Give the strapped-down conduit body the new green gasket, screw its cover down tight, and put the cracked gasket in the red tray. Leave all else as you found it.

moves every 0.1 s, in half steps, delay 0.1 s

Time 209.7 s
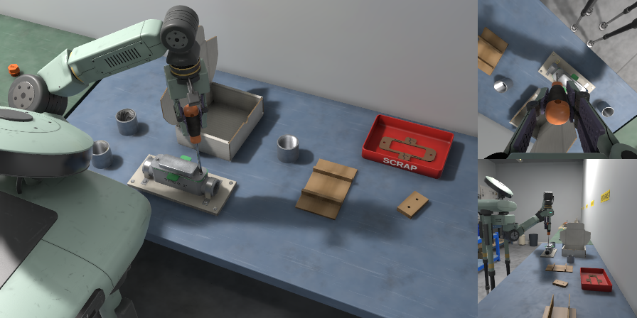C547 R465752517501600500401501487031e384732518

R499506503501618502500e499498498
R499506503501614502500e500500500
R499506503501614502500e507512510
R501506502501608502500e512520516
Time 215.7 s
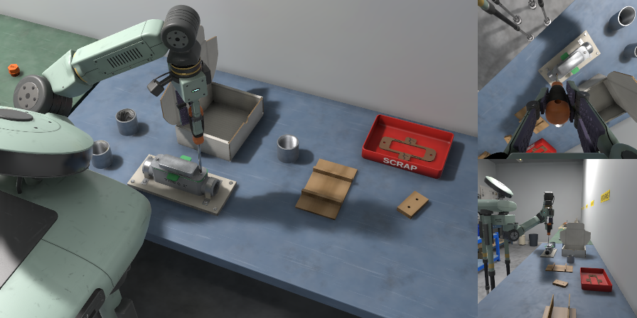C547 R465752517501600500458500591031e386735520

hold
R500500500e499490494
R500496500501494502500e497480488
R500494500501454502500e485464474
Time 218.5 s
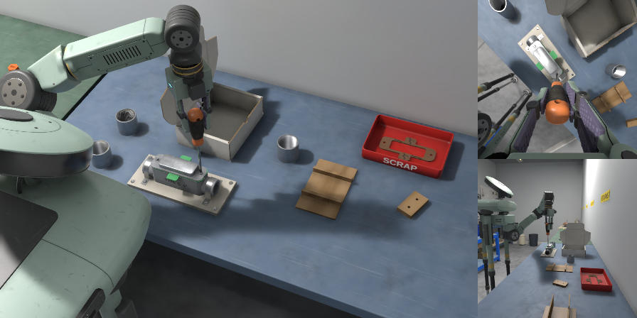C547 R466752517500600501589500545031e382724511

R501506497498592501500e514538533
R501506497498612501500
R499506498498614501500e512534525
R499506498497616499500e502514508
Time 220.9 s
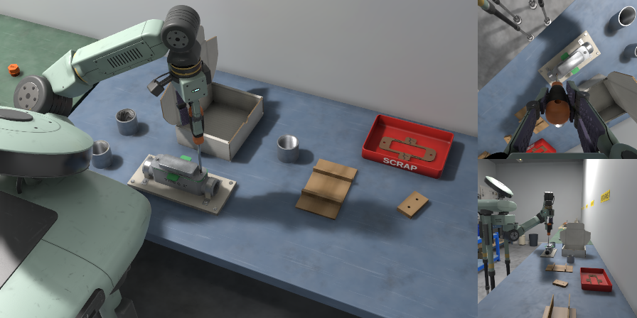C547 R465752517500600500458500591031e386735520

hold
hold
R501500502
R501496502499492503500
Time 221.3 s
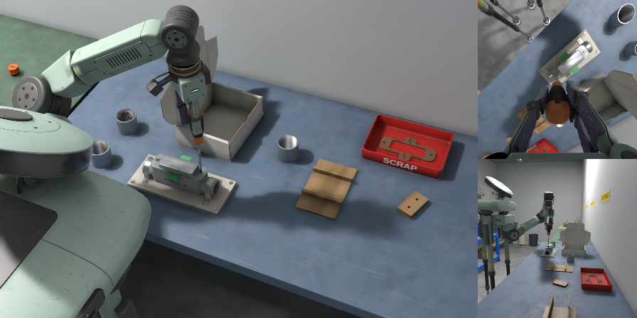C547 R465752517501600500459500591031e385735520

R500494500501452502500e485462474
R498496496501410502500
R498498496501392502500e471436445
R499500498500388500500e482460462
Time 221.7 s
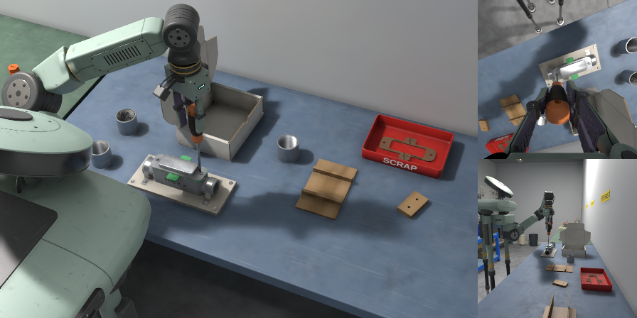C547 R465751517500600500422500563031e383728515

R499500498500388500500e495490489
R499500498500386500500e500500500
R500500500500388500500e500500500
R502500499501386502500e502504504
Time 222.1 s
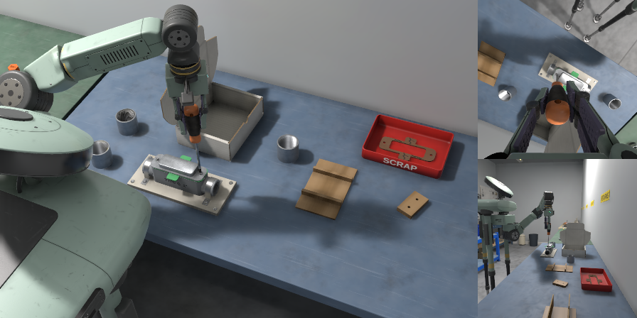C547 R465751516500600500402500482031e381723510

R501500497501388502500e504504505
R501500497500386500500e500500500
R500500500500386500500e498496496
R502498499500386500500e504500503
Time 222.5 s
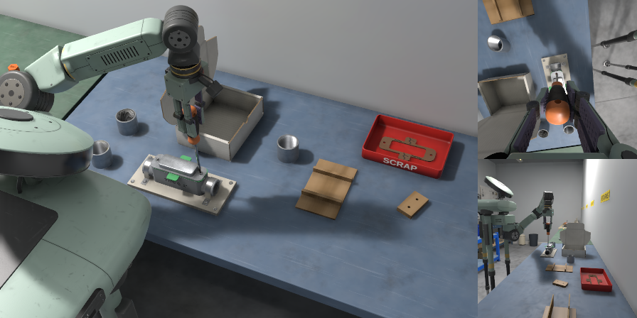C547 R465751516500600500450500414031e381723510

R503500501500386500500e504502505
R503500501498384501500e502496499
R500500500498386501500e504502503
R500500500501386502500e504504503
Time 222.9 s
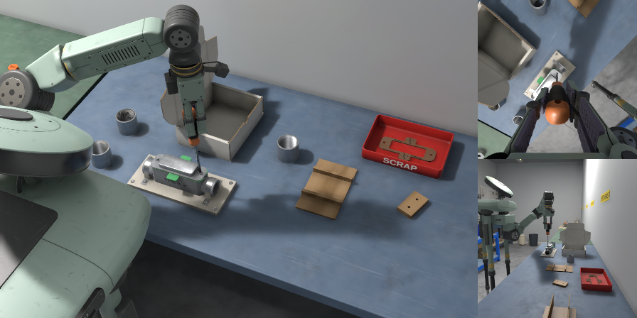C547 R466751516500600500534500406031e381723510

R501500502501386502500e502498499
R501500502500386500500e501494497
R501500502500388500500e498496496
R501500502500388500500e500500500
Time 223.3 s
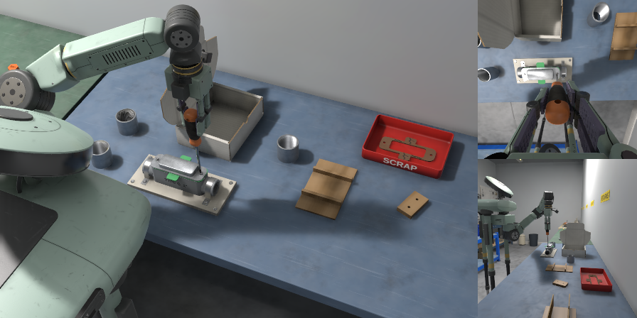C547 R466751517500600500597500475031e381722510

R501500502500388500500e502504504
R501500502500392500500e502510508
R498504501500434500500e502512508
R500508500500486500500
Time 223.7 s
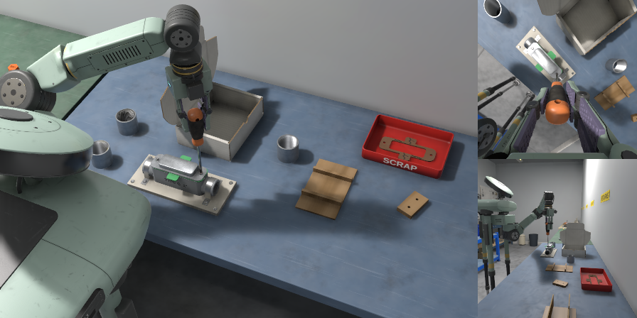C547 R466752517500600500591500542031e382723511

R502506499500546500500
R501506497500592500500e514540533
R499506498498610501500
R499506498498614501500e512532525
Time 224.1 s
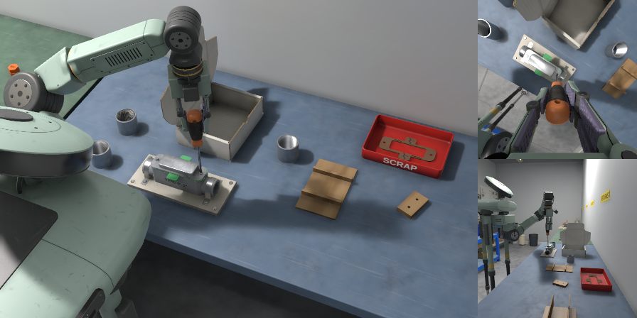C547 R466752517500600501600500501031e384728515

R499506498498614501500e500506504
R499506498498616501500e494498496
R499506498498616501500e496500497
R497506499498616501500e497500499
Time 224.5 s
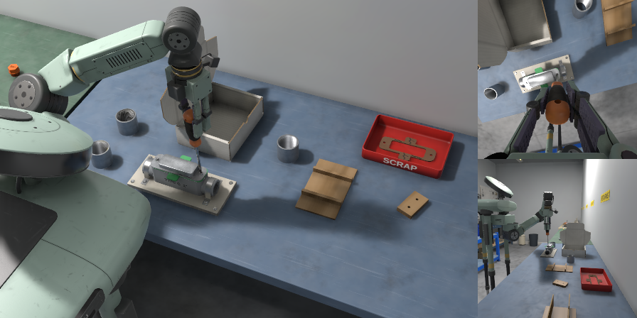C547 R466752516501600501558500419031e385731517

R497506499498618501500e497502499
R497506499498618501500e498502501
R497506499499616503500e501504502
R498506501499614503500e502506504
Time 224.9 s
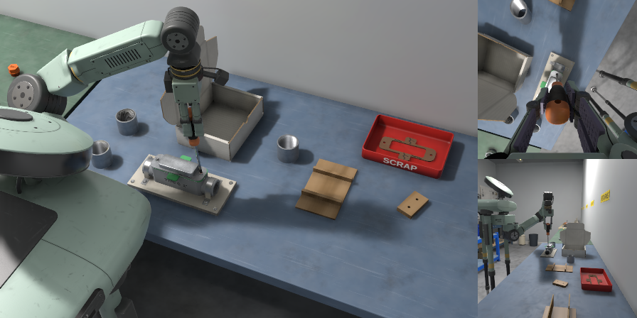C547 R466752516501600501486501401031e384732517

R496506502499616503500e502506504
R496506502499614503500e497498499
R498506501499614503500e496496497
R498506501499614503500e500498500
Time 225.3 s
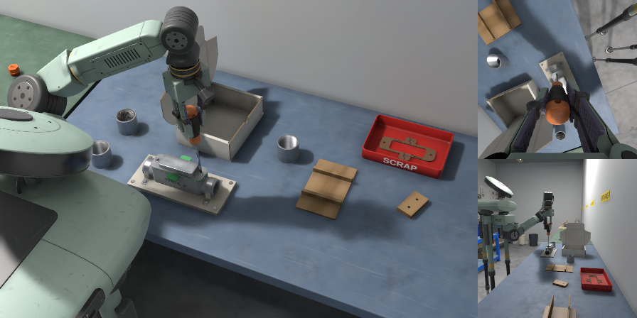C547 R465752516501600500410501456031e384732517

R499506503499616503500e503500501
R499506503501618502500e500500500
R499506503501616502500e500500500
R499506503501616502500e500500500
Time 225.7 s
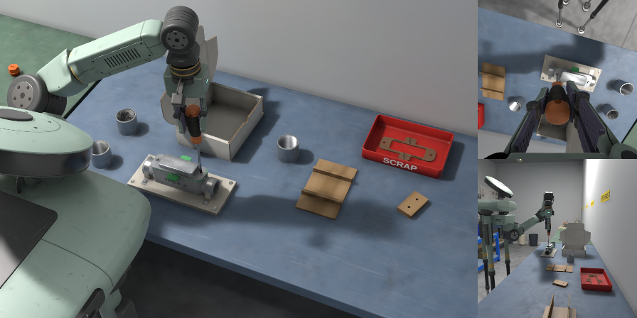C547 R465752517501600500405501531031e384732517

R499506503501616502500e510514511
R501506502501608502500e512520516
R501506502501568502500
hold
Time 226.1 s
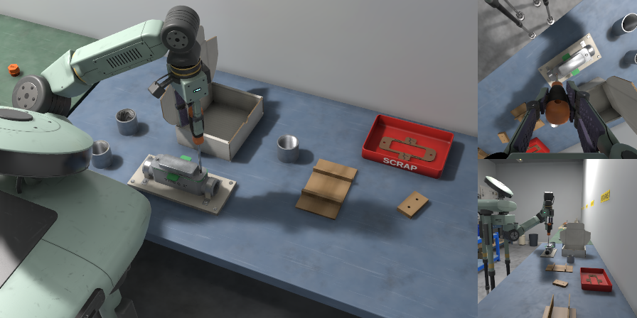C547 R465752517500600500454500589031e385734519

R501506502500506500500
R501506502
Re497494495
R500500500501502502500
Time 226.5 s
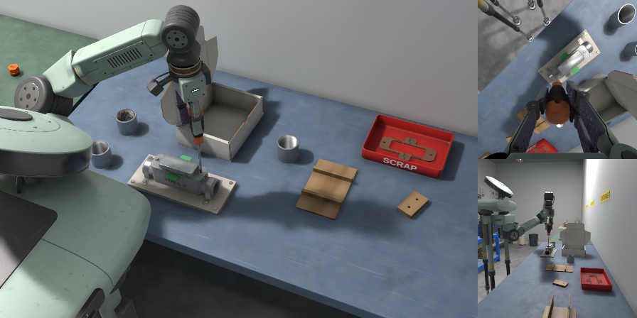C547 R465752517501600500459500591031e386735520

R500496500501494502500
R498494501501452502500e486466476
R497496499501410502500
R498498496501392502500e471436445
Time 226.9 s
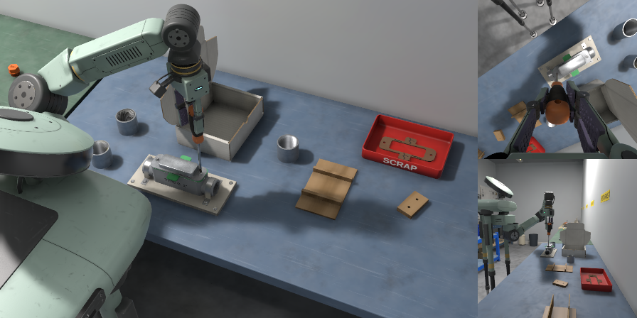C547 R465752517500600500437500578031e384731517

R499500498500388500500e482456462
R499500498500386500500e495488489
R499500498501386502500e500500500
R501500497500386500500e500500500
